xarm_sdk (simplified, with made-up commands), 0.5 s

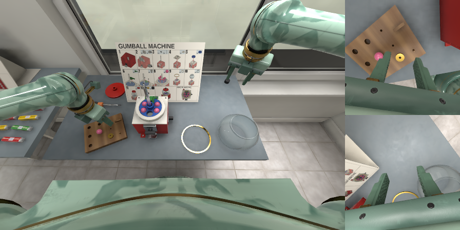R 518 -264 228, 18 -11 -98, -50 -87 0, 54. L 386 287 118, 6 -3 -100, -43 -90 0, 44. Base. Head 0 60. Camera 158 0 556, 50 0 -86, -1 -100 0
right.set_servo_cartesian([517.5, -263.7, 228.0, 179.7, -12.2, -29.8])
right.set_gripper_position(416)
left.set_servo_cartesian([386.2, 286.5, 118.1, 179.9, -3.8, -25.7])
left.set_gripper_position(338)
base.move(0.0, 0.0, 0.0)
head.move(-0.4, 59.7)

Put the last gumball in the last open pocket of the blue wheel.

right.set_servo_cartesian([517.7, -263.8, 227.9, 179.7, -12.2, -29.8])
left.set_servo_cartesian([368.7, 358.1, 72.7, 180.0, -3.6, -22.2])
base.move(0.2, -0.1, 0.0)
